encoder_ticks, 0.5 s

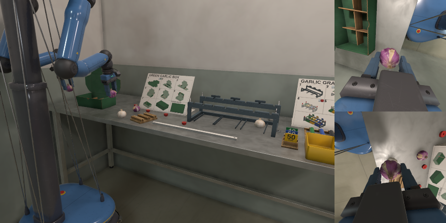R joints -8 -33 137 0 -93 -82, 275 -188 166, 20 3 -98, 98 0 20, 52. L joints -7 -33 138 0 -93 -83, 275 191 167, 20 -3 -98, -98 1 -20, 50. Torso joints 821. Base. Camera -799 -1102 435, 86 42 -27, 44 -90 1
1960,1673,3612,2049,994,1112,52,1965,1674,3615,2051,990,1101,50,821,0,0,2048

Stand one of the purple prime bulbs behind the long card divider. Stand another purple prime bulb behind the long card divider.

1968,1673,3611,2051,994,1104,50,1958,1675,3615,2048,988,1108,47,821,-5,71,2056
